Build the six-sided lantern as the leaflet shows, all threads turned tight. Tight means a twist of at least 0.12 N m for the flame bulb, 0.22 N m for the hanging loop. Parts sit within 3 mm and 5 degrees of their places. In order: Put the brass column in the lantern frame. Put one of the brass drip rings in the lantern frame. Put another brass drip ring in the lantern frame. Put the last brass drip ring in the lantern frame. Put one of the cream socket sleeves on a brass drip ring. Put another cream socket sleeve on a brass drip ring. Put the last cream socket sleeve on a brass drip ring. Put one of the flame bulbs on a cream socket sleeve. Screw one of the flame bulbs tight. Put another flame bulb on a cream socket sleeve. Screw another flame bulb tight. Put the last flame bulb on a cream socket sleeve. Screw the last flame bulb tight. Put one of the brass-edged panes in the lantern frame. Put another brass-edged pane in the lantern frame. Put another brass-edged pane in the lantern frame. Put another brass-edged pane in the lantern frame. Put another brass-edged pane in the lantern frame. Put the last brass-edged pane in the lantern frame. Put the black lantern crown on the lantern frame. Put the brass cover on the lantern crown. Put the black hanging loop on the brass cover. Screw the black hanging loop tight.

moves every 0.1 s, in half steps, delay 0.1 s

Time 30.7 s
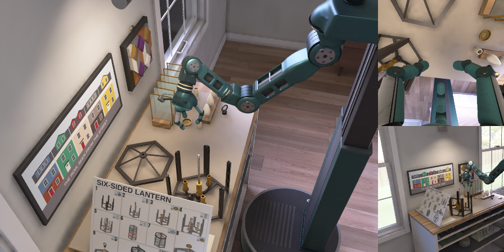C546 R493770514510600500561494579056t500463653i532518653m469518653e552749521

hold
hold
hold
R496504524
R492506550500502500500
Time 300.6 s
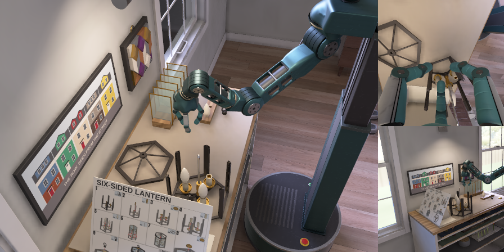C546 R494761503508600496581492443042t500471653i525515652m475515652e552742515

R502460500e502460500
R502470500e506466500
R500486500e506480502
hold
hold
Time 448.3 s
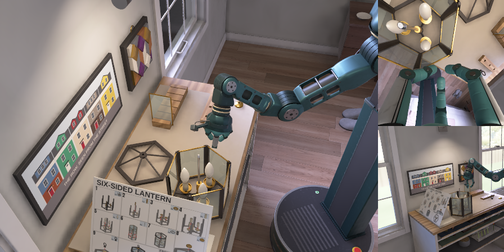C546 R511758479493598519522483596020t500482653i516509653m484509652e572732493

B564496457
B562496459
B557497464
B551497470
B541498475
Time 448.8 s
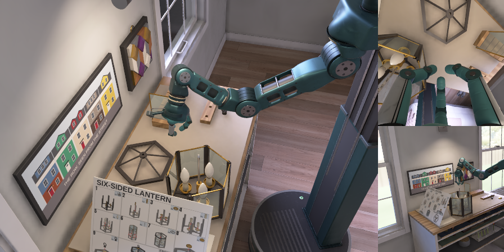C546 R476758495496598519536483592020t500482653i516509653m484509652e540732500

R504496500 B530498483
R506496498 B517498492
hold
hold
hold
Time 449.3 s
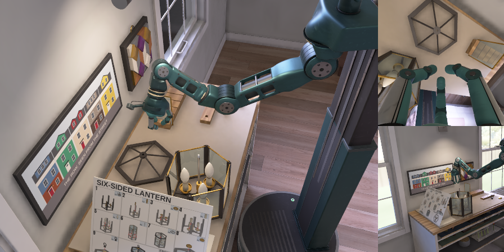C546 R465758501497598519540483590020t500482653i516509653m484509652e531731502

R502498500
hold
hold
hold
hold
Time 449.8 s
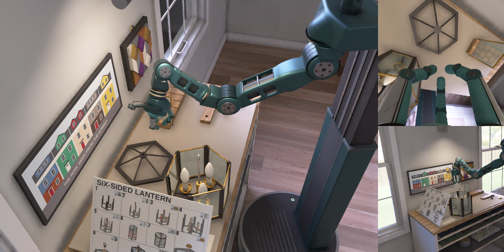C546 R465758501497598519540483590020t500482653i516509653m484509652e531732502

R498496524500498502500t500499500i501501500m499501500 B500500500
R492498552498498504500t500497500i503501500m498501500
R488498580496496504500
R485498596496496506500m498501500
R485496604496494508500
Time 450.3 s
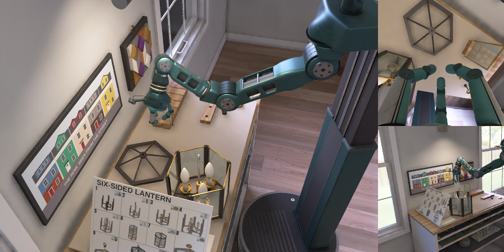C546 R464757513494598518538486591025t500479653i518510653m482510652e531730511

R489496606496494510500
R491496604496494512500
R491498604496494514500
R493502604498494514500
R495506604498494516500
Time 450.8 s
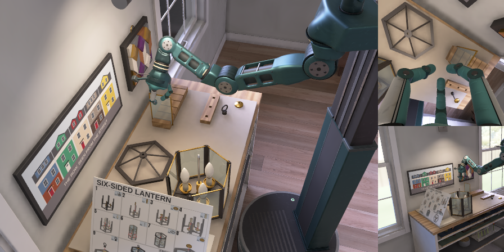C546 R461757541483598513534493594026t500479653i519511653m481511653e534725529

R497514600496494518500
R499524592496494518500
R502534566498496514500
R502542538500498510500
R500540514
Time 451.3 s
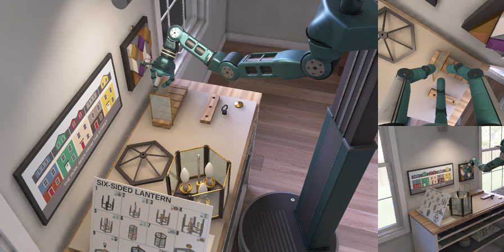C546 R461763564469594510530500595026t500479653i519511653m481511653e539723540

R500532502
R500518500
hold
hold
hold
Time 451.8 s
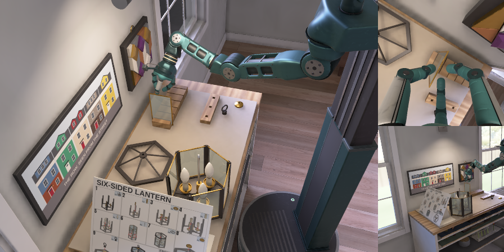C546 R461769565467594510530500595026t500479653i519511653m481511653e540724540

R500526502
R500552504500498500500
R500552504
R500538502
R500526500
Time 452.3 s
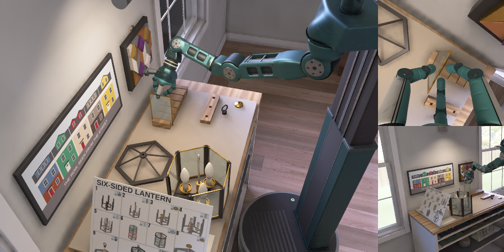C546 R461778566467594510529500596026t500479653i519511653m481511653e540724541

R502518498
R500510498
hold
hold
hold
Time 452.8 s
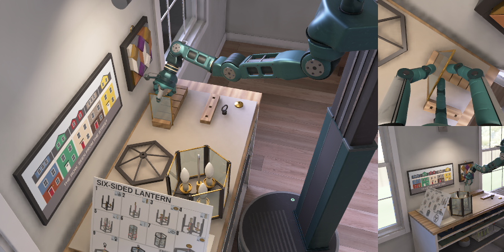C546 R461781566467594510529500596026t500479653i519511653m481511653e540724540

Rt500506500i495497500m504497500
hold
Rt500506500
Rt500506500i495497500m505497500
Rt500506500i495497500m505497500
Rt500506500i495497500
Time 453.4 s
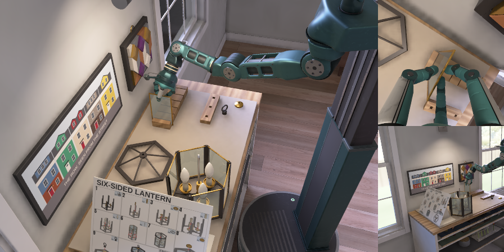C546 R461781566467594510529500596012t500487653i513507653m487508653e540724540

Rt500506500i495497500m505497500
Rt500501499i494497499m505497499
Ri493496499m501500500
Rt500508496i492496495m506496496
R500500500t500517492i486492490m514492491
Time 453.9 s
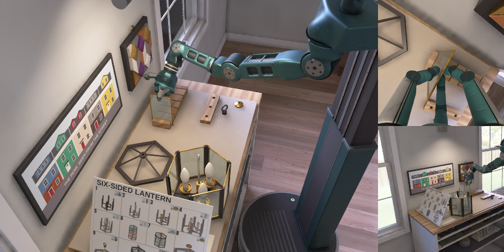C546 R461781566467594510529500596005t500488653i508505654m491505653e540724540

Rt500523488i478487482m522487484
R500484500t500523487i476486481m522487483
R500458500i477487482m521488484
R498430490502504500500
R496412472502510498500i478487483m520489485
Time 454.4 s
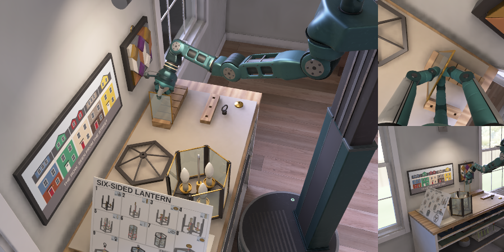C546 R461773565468594510530500595000t500490653i506504652m494504651e540725540

R494414446502514496500
R490426422502516496500
R491442406502516496500m521488484
R495448400502516496500
R497452398502516496500
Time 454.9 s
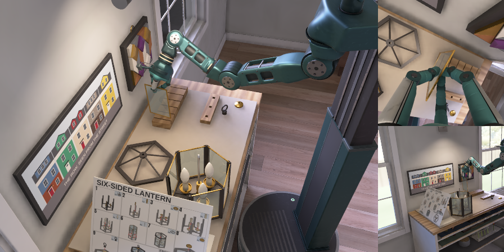C546 R459754545473595517543497590000t500490653i506504652m494504651e536729528

R501456398500516498500
R503456398500514500500
R505458398502514500500
R507458396502514500500
R511458396500514500500
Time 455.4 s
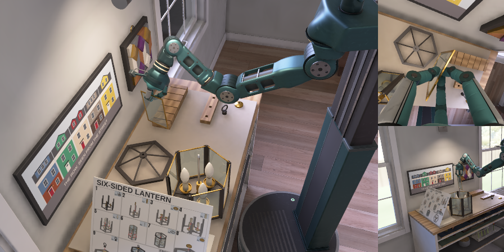C546 R459744520476595521554495584000t500490653i506504652m494504651e532731511

R513458398500512502500
R517458400500512504500
R521458400500512504500
R525460400500510504500
R529464398498510504500
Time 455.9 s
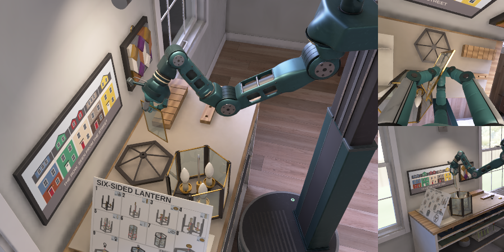C546 R462733492476594524564497577000t500490653i506504652m494504651e530729492

R531468398498510504500
R535470400498508502500
R541474402498506502500
R545480402498506502500
R549486402500506500500
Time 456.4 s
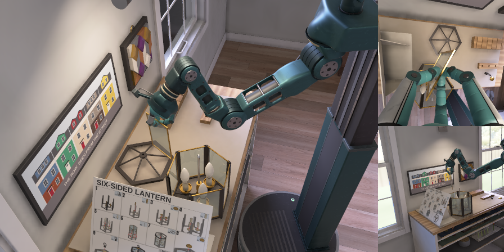C546 R471725465475594524570501572000t500490653i506504652m494504651e532727473

R549492408
R544498422500502498500
R538504440
R530508456
R522512470
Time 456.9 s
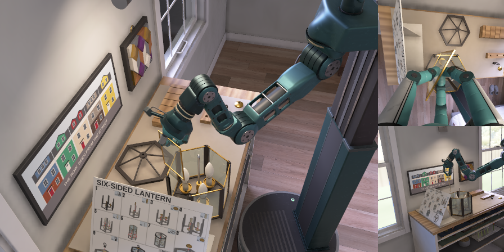C546 R483725442476594525572500570000t500490653i506504652m494504651e539727459

R514518482
R508520490
R504516496
R500512500500502500500
R500510500
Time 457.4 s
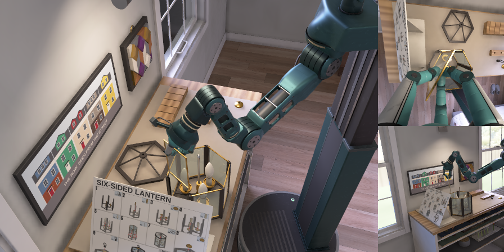C546 R485729440476594525572500570000t500490653i506504652m494504651e542730458

R500506500
hold
hold
hold
R500504502498498502500
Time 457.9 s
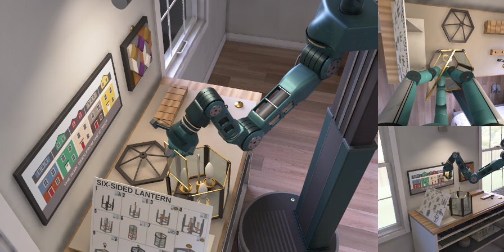C546 R485731440476594525572500569000t500490653i506504652m494504651e542731458

R502506502
R502508502496498502500
R502508502496498502500
R502508502496498504500
R500508500
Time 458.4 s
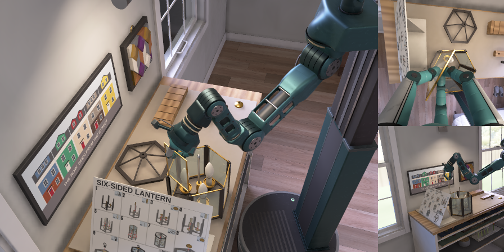C546 R485733440473594521571504571000t500490653i506504652m494504651e544734460

R500508500
R500506500498500500500
R502506500
R502506502
R500508500
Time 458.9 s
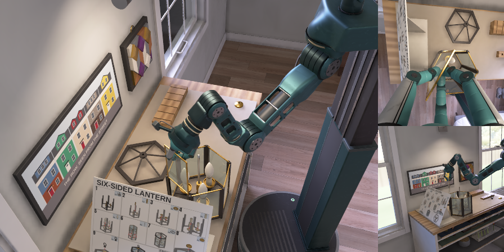C546 R485735440473594520571505571000t500490653i506504652m494504651e545736461

R500508500
hold
R500500500
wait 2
R502520500
R502544500
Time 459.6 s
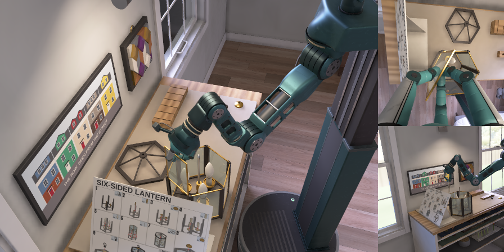C546 R485738440473594520571505571000t500490653i506504652m494504651e546738461

R502566500
R500580500
R500588500
R502590500
R502590500
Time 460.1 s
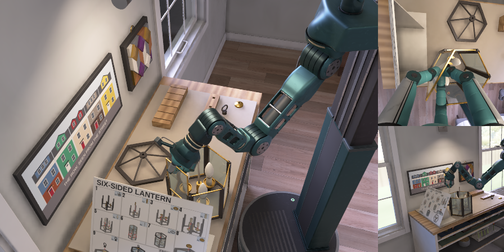C546 R485757440473594520571505571000t500490653i506504652m494504651e555750467

R500584500
R500570500
R502552500
R500536500
R500526500
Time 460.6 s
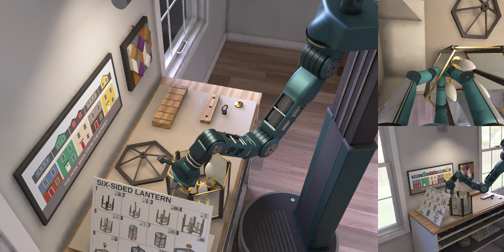C546 R485776440473594520571505571000t500490653i506504652m494504651e562756471

R500516500
R502508500
hold
R500500500
hold
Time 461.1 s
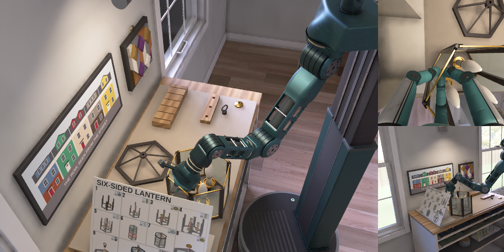C546 R485779440473594520571505571000t500490653i506504652m494504651e563757472

hold
Rt500517491i483490488m516491489
Rt500506498i494496497m506497497
Rt500499500i501500500m499500500
R502500502t500499500i501501500m499501500
Rt500499499i501501499m498501499
Rt500499499i502501499
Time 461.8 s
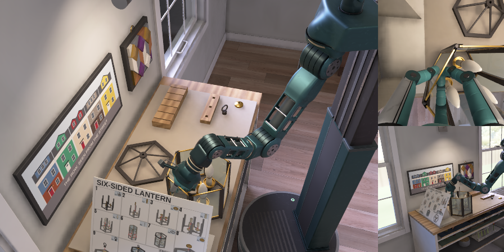C546 R485779440473594520571505571004t500487654i508505652m492505651e563757472

Rt500495499i505503500m495503500
Rt500493498i509505500m492505501
Rt500494499i507504501
Rt500498499m496502501
R500496500
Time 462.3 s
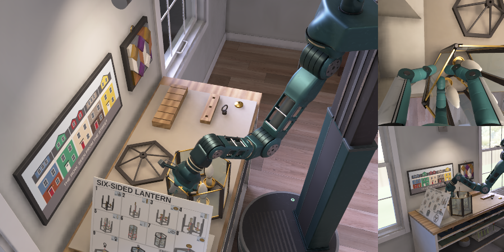C546 R485779440473594520571505571021t500480652i516509652m484509652e563757472

R500478500t500501500
R498456500
R500442500
R500438500
R500458500502500500500
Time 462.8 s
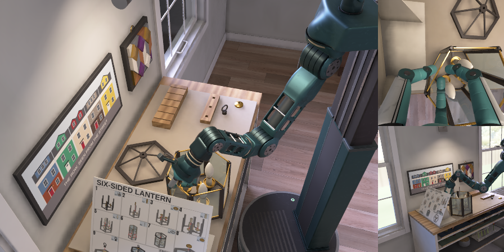C546 R485768440473594520571505571020t500481652i516509652m484509652e559753469

hold
hold
hold
hold
R484490514500502498500t500497500i503502500m497502500
R464480530500506494500t500491500i508505500m492505500
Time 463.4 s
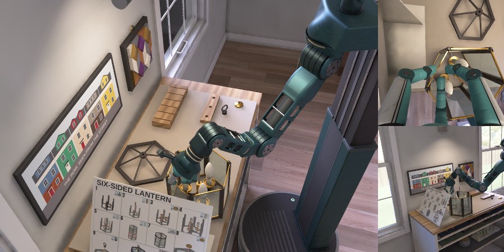C546 R485766440473594521571505571020t500481652i516509652m484509652e557752469

R448470546500508490500t500488500i510506500m489506500
R438464558500510488500
R436458566498508488500
R438458568498508488500
R442456570498506490500
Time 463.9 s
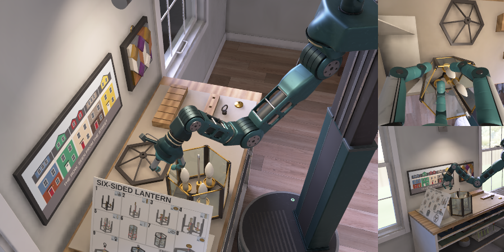C546 R470757455484596522576498565044t500469652i526515652m474515652e540739474

R444456570498504490500
R448456572496504490500
R450454576496504492500
R452454578494502492500
R454454578492500492500
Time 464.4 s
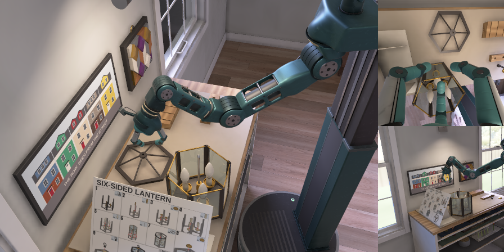C546 R457745475494598519578492562045t500469652i526515652m473515652e527722486

R458452578490500494500
R462452578488500496500
R468454574486498498500
R474458564488498500500
R486476538492500502500
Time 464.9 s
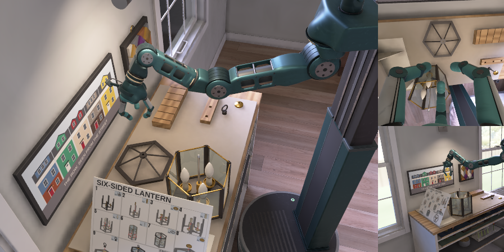C546 R447733495499600509577495563045t500469652i526515652m473515652e520703501

hold
R500500498500500500500
hold
hold
hold
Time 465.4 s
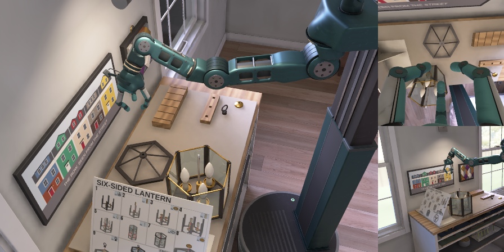C546 R446730498499600506577497563045t500469652i526515652m473515652e519701502

hold
R500502500
R500510500e500510500
R500520498e500522500
R500530500e500530500
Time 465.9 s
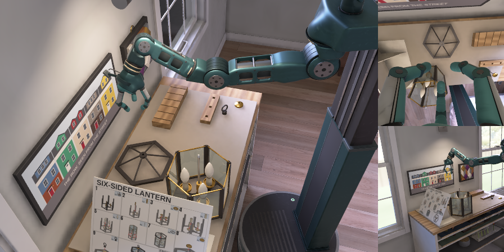C546 R446732498498600506577497563045t500469652i526515652m473515652e519704502

R500536500e500536500
R500546500e502546500
R500554500e502552500
R500550500e502550500
R500546500e500546500
